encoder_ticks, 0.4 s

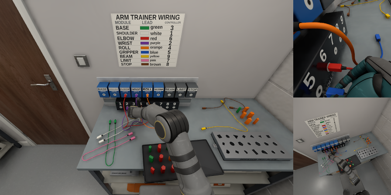R joints -20 45 12 85 107 -55 15, 618 146 61, 79 13 -60, -8 -95 -31, 3, tips 12 27 104, 13 49 106, 5 38 54. Torso joints 534. Base. Camera 25 159 667, 77 -1 -63, -1 -100 0
1816,2562,2179,3016,3270,1426,2224,3,12,27,104,13,49,106,5,38,54,534,0,0,2048

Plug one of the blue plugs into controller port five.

1811,2569,2176,3006,3270,1417,2235,0,13,34,102,14,41,104,5,38,54,534,0,0,2048
